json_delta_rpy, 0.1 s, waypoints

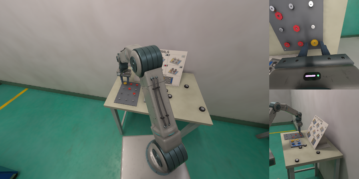R 592 208 39, 0 0 -100, 23 97 -1, 42. Base. Camera 3 147 582, 67 -3 -74, -4 -100 0

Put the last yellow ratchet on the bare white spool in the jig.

{"arm": {"position": {"x": 0.6, "y": 1.2, "z": -11.0}, "rotation": {"roll": 0.3, "pitch": -0.4, "yaw": 0.5}}}
